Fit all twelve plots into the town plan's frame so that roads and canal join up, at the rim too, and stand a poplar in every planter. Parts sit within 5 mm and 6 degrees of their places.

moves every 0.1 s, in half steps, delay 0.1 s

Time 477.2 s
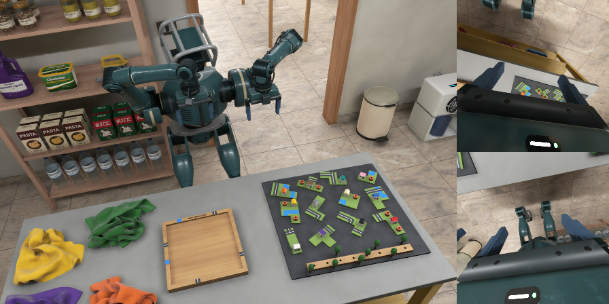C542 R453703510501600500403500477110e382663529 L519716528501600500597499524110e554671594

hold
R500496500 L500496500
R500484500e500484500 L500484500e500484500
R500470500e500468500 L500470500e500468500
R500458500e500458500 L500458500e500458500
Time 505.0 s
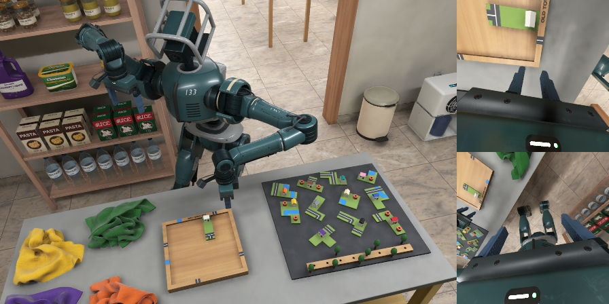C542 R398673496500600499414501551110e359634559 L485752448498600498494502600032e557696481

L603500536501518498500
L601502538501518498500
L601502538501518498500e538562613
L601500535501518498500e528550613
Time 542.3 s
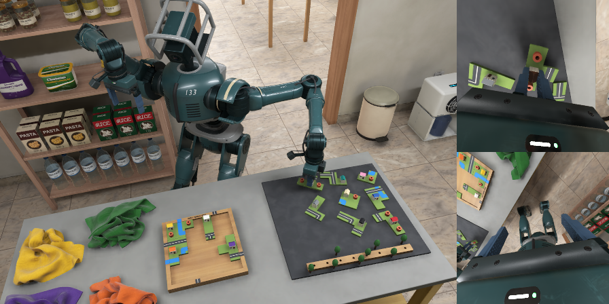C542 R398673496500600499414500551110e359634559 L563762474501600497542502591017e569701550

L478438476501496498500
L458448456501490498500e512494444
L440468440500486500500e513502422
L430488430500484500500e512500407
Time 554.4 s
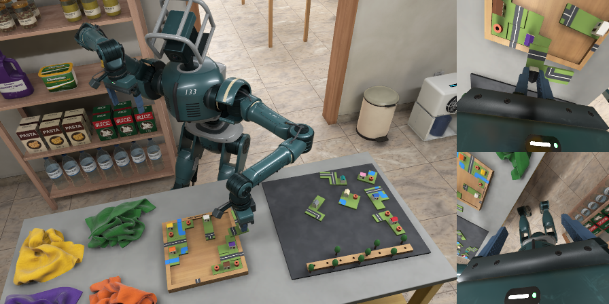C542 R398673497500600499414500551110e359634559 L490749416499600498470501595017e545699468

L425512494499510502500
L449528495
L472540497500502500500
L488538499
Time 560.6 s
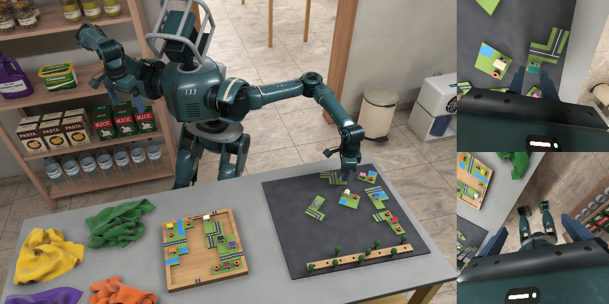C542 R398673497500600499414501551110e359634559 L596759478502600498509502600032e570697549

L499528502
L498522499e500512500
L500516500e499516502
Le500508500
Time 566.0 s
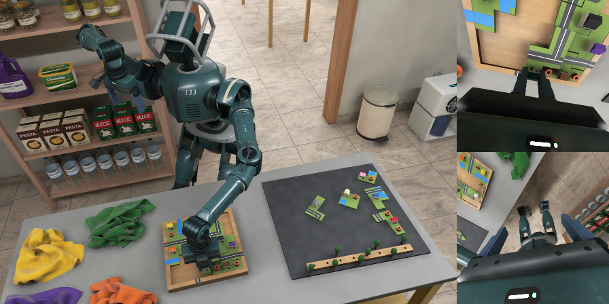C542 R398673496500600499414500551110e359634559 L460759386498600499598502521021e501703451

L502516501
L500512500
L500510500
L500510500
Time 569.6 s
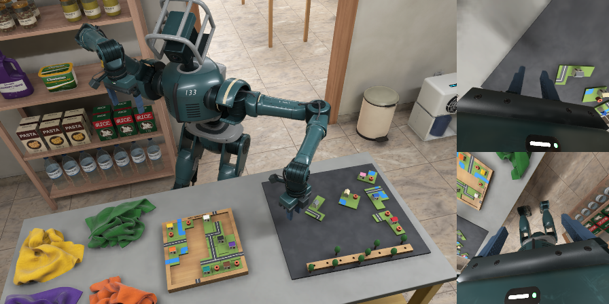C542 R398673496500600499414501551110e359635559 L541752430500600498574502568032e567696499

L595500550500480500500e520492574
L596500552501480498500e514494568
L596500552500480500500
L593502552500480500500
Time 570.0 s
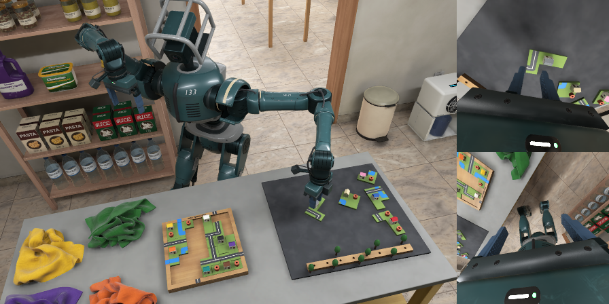C542 R398673497500600499414500551110e359634559 L563752442500600498563502578032e571694515

L595502550501482498500
L590500547501484498500e501498546
L584500545500484500500e500504540
L573506539500486500500e499502532
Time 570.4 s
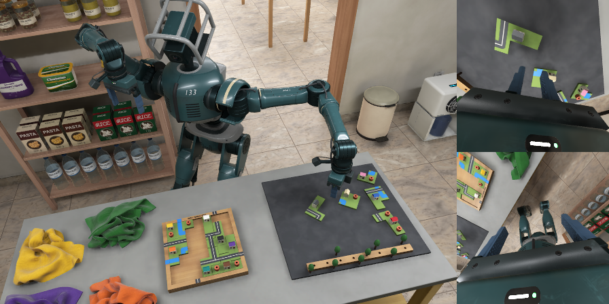C542 R398673496500600499414501551110e359635559 L585752454501600497550502586032e572693529

L559516531500492500500e499502522
L542526521501496498500e500508510
L525532513
L511528506
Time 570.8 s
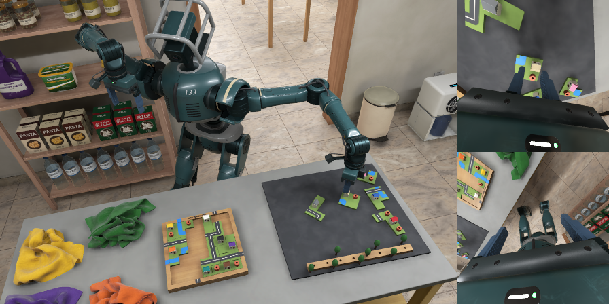C542 R398673497500600499414500551110e359634559 L595756459501600498547501588032e572694532

hold
hold
hold
hold
L499510502499498502500
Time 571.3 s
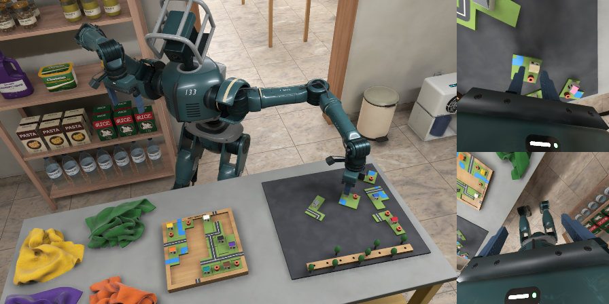C542 R398673496500600499414500551110e359634559 L596758459501600498547501588032e572695531

L499522504
L499528504
L499528502
L500522500
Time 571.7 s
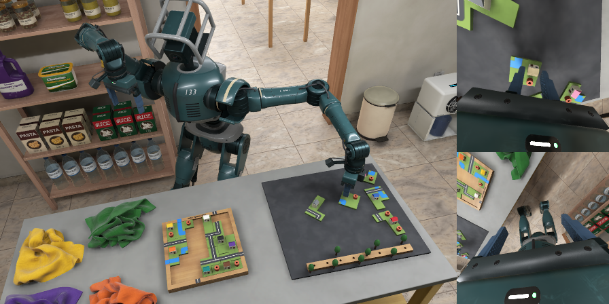C542 R398673497500600499414501551110e359634559 L595763460501600498546502589032e572696532

L501516498
hold
hold
L499500502500500500468
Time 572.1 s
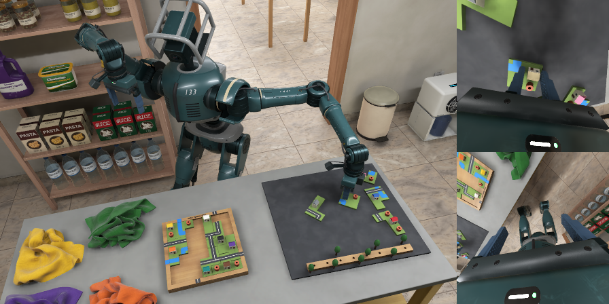C542 R398673496500600499414500551110e359634559 L596766460501600497546502589032e572696531

hold
hold
hold
hold
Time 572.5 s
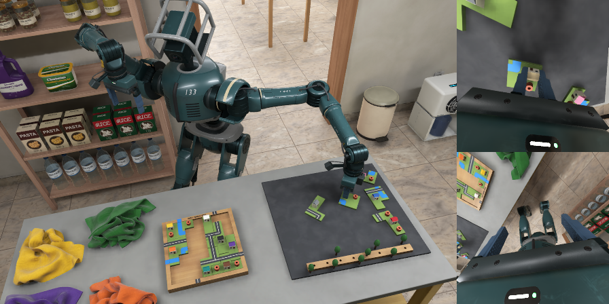C542 R398673496500600499414500551110e359634559 L595766460501600497546502589021e572696531

hold
L500484500
L500468500
L498450499e498490509
L491438496e498490509
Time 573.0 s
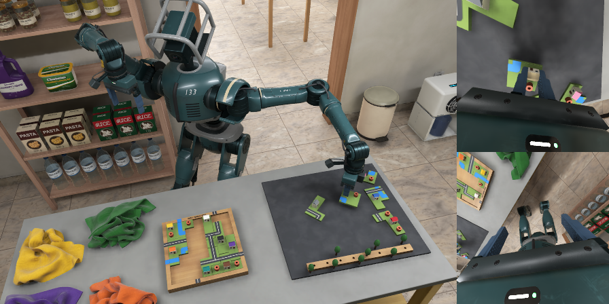C542 R398673496500600499414500551110e359634559 L595761460501600497546502589021e572695532

L467440488500504500500e499486502
L437450478500510500500e499486494
L414470471500514500500e501496486
L405488467500518500500
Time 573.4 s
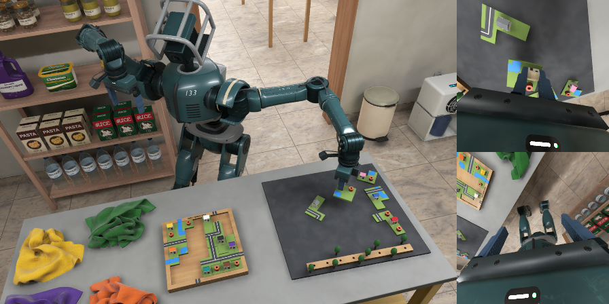C542 R398673497500600499414500551110e360635559 L585749457501600497550502586021e572692532

L402498464500520500500
L399500465502520501500
L398500466502520501500
L399500468500520500500e497510448
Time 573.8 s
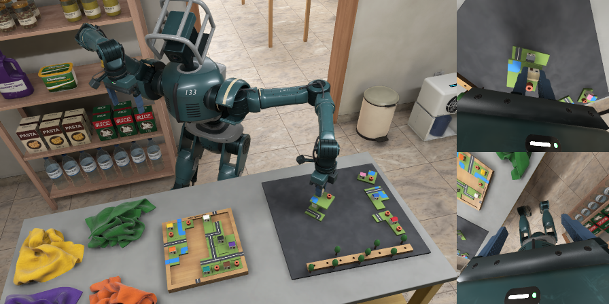C542 R398673496500600499414500551110e359634559 L560749448500600498564501577021e572692523

L399500465499520502500
L400500463499518502500
L401500466500518500500
L401498466500520500500
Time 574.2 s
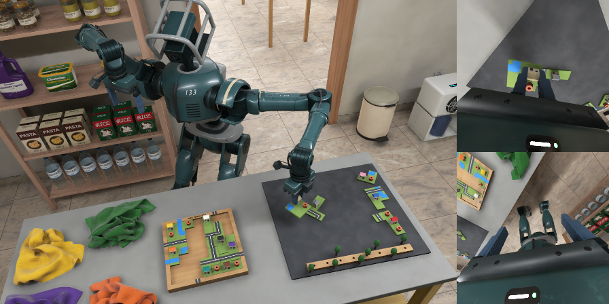C542 R398673496500600499414500551110e359634559 L538749440500600498574502567021e570694509

L400498463499520502500
L400500463499520502500
L401500466500520500500
L401500466500518500500
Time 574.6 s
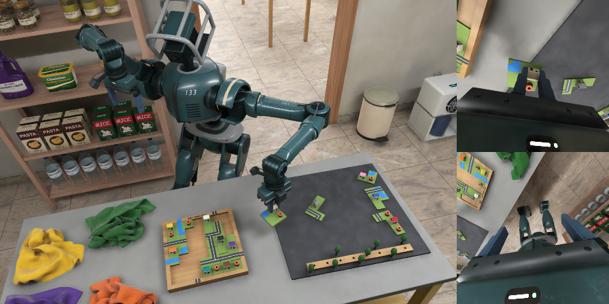C542 R398673496500600499414500551110e359634559 L516749432499600498584502555021e563696491

L399500465500518500500
L400500463500520500500
L400498463499520502500
L399498465499520502500e433508430
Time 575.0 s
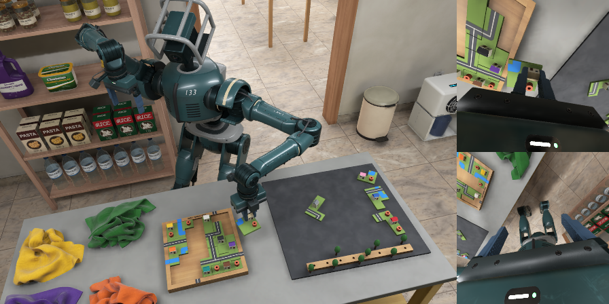C542 R398673496500600499414500551110e359634559 L496749425499600499590502544021e554699478

L399498465499520502500e425504434
L400498463499520502500e421502439
L402500464499518502500e419504448
L407500468498516499500
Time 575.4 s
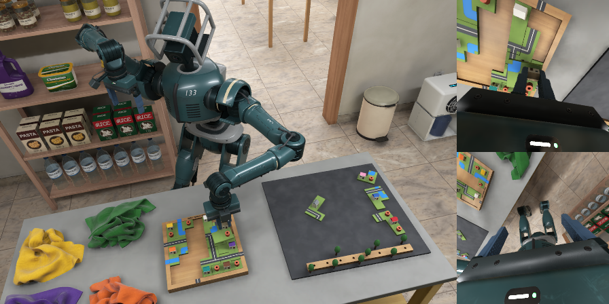C542 R398673497500600499414500551110e360635559 L474749418497600499595503530021e538701463

L419506472498512499500
L431514476499510502500
L455528484
L476540492
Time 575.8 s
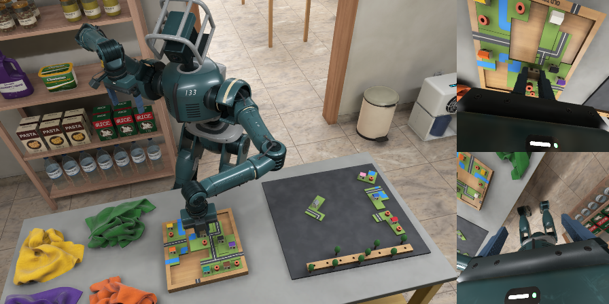C542 R398673496500600499414500551110e359635559 L457751412497600499598503521021e521702455

L491538496
L498530499
L502514501
L502504501
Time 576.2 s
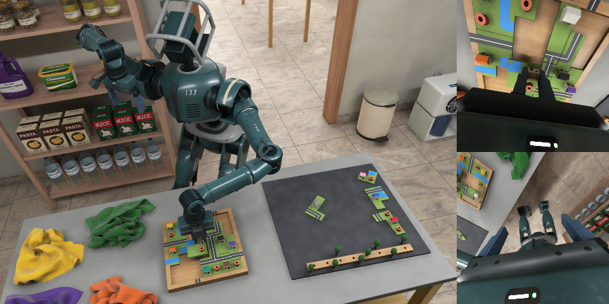C542 R398673496500600499414500551110e359635559 L455758411497600499598503521021e518705454

hold
hold
L500508500
L502514501
L502514501
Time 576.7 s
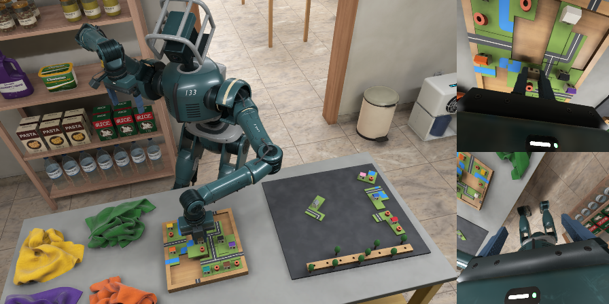C542 R398673497500600499414500551110e359635559 L455759411497600499598503521021e518706454

L500512500
L500510500
L500510500
L500508500
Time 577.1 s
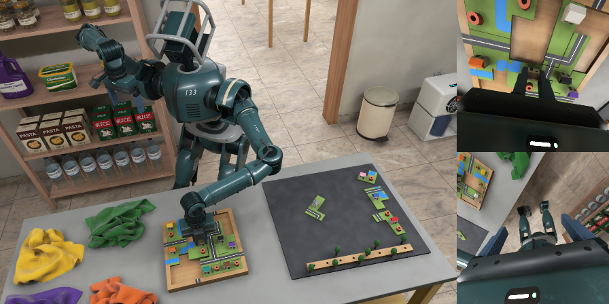C542 R398673496500600499414500551110e359635559 L455762411497600499598503521021e518707454

L500508500
L500508500
L501506498
hold
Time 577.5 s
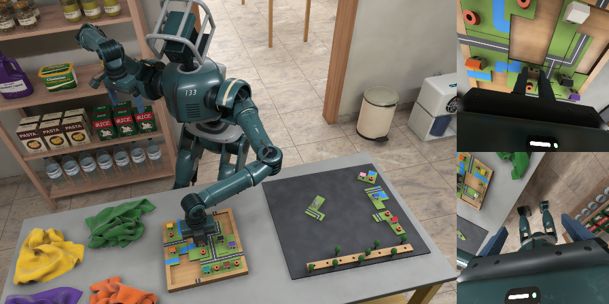C542 R398673496500600499414500551110e359635559 L455764411497600499598503521021e518707454

L500500500
hold
hold
L500502500500500500510
L500502500500500500508
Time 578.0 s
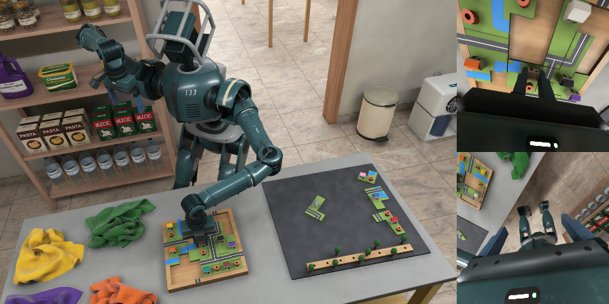C542 R398673496500600499414500551110e359635559 L455764411497600499598503521021e518707454

hold
hold
L500490500
L500474500
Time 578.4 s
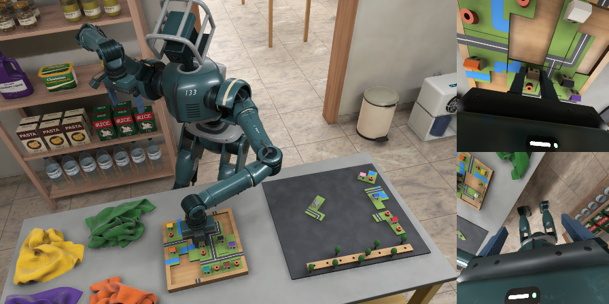C542 R398673496500600499414500551110e359635559 L455764411497600499598503521029e518707454

L504458501500500500503
L515446504500498500500
L537450510500490500500
L564470518500478500500
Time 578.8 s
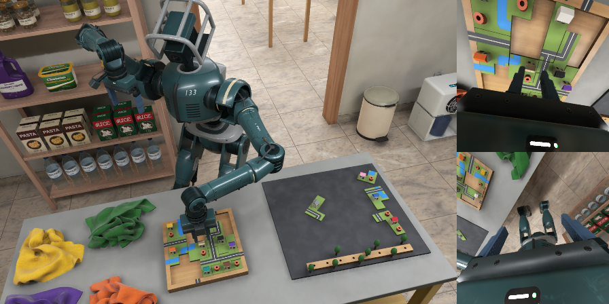C542 R398673496500600499414501551110e359635559 L458755412497600499597503523032e520705455

L577488520500468500500
L573498519500464500500
L565500516500464500500
L562500517501464498500
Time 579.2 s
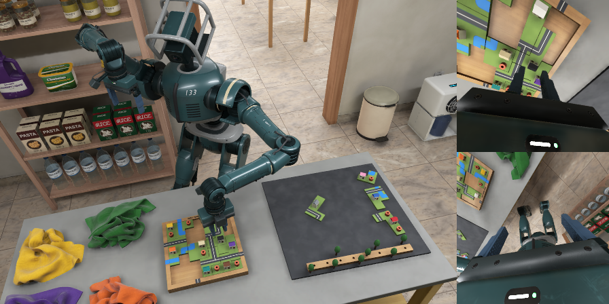C542 R398673496500600499414501551110e359635559 L474752416497600497589504545032e534703461

L564500518501462498500
L562500517500462500500
L562500517500464500500
L562502517500464500500
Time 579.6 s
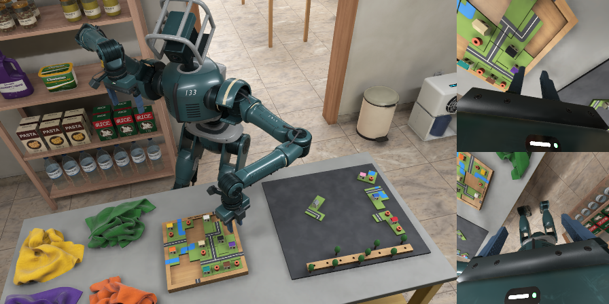C542 R398673497500600499414501551110e359635559 L489752420498600497570503571032e547701470

L562502517500464500500
L562500517500462500500
L562500517500462500500
L562500517500464500500
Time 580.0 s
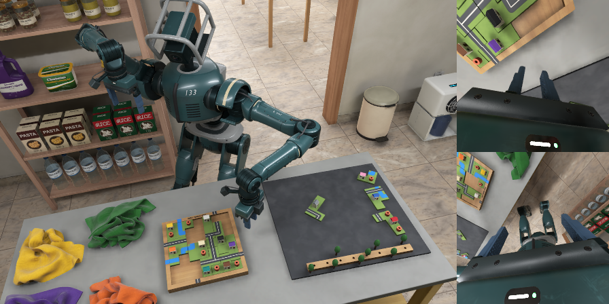C542 R398673497500600499414501551110e359635559 L503752423499600497548504588032e556699480

L562500517500464500500
L562500517500464500500
L562500517500462500500
L562500517500462500500
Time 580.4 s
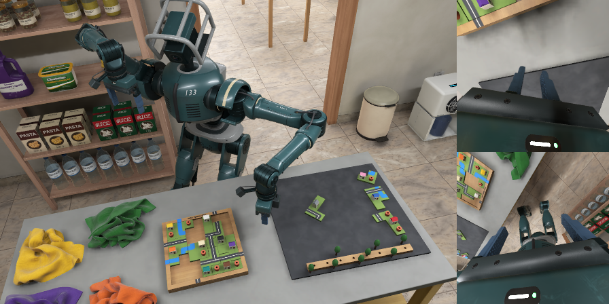C542 R398673496500600499414501551110e359635559 L515752427499600496525504597032e561697487

L562502517500464500500
L562502517500464500500
L564500515500464500500e519496542
L562500517500464500500
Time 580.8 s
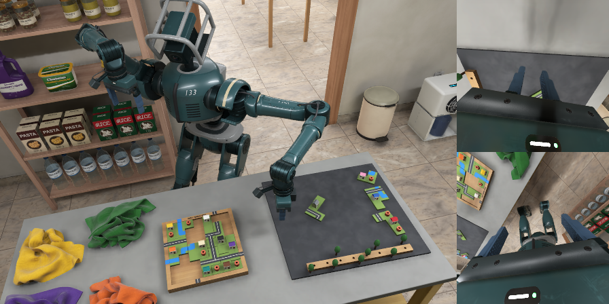C542 R398673497500600499414501551110e359635559 L529752430500600496497504600032e566695497

L562500517500462500500
L562500517501462498500
L562500517501464498500
L562502517500464500500
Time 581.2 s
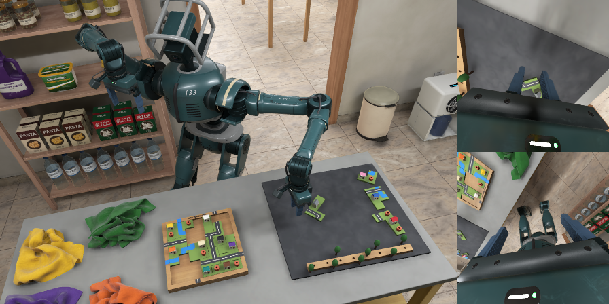C542 R398673496500600499414501551110e359635559 L545752434501600496466504594032e569693507

L562500517500462500500
L564500515500462500500e507502530
L564500515500464500500
L562500517500464500500
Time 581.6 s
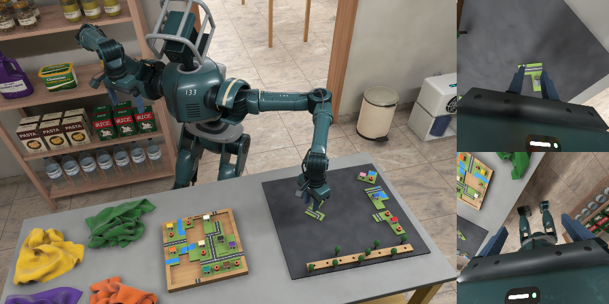C542 R398673496500600499414500551110e359634559 L559752438501600496441503580032e571693514

L562500517500464500500
L562500517500462500500
L561502515500464500500
L562500517500464500500
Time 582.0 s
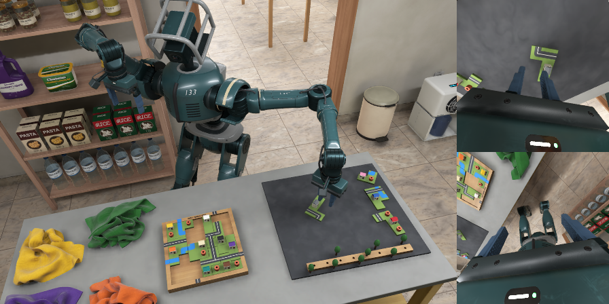C542 R398673497500600499414500551110e359634559 L571752441501600497423503563032e571692517

L562500517500464500500
L564500515501462498500
L564500515501462498500e501506506
L561500515500464500500
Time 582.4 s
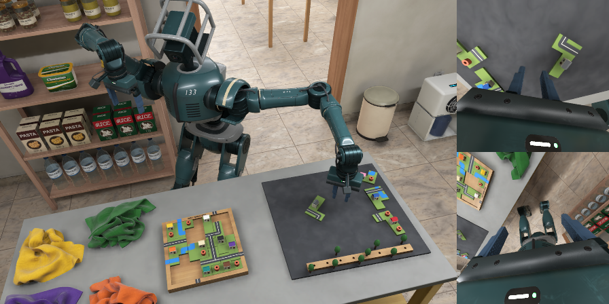C542 R398673497500600499414501551110e359634559 L585752445502600497408502539032e572691520

L562500517500464500500
L562500517500464500500
L561500515500464500500
L562500514500464500500
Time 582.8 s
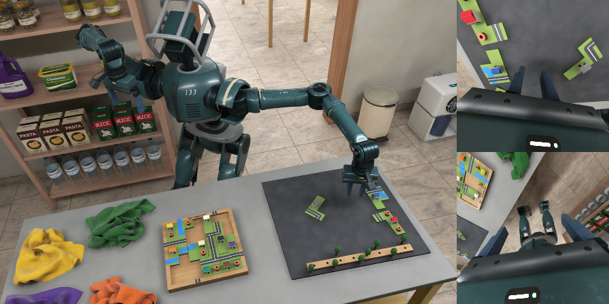C542 R398673497500600499414501551110e359634559 L599752449501600497401501512032e572691520

L562500514500466500500
L565500516501468498500
L561506515501474498500
L555516513500480500500
